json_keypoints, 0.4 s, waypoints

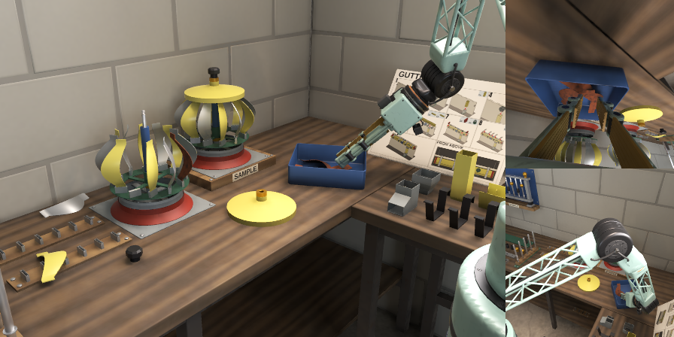R 685 -536 853, 60 37 -71, -50 87 4, 37. Base. Camera -43 624 1371, 64 -67 -38, -73 -69 -1
{"arm": {"points": [613.3, -580.6, 938.0, 699.2, -560.3, 851.9, 671.0, -511.1, 854.0]}, "base": [0.0, 0.0, 0.000]}

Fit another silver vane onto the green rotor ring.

{"arm": {"points": [683.8, -518.6, 985.3, 751.6, -488.5, 886.3, 728.2, -436.9, 903.8]}, "base": [0.5, -0.1, 0.001]}
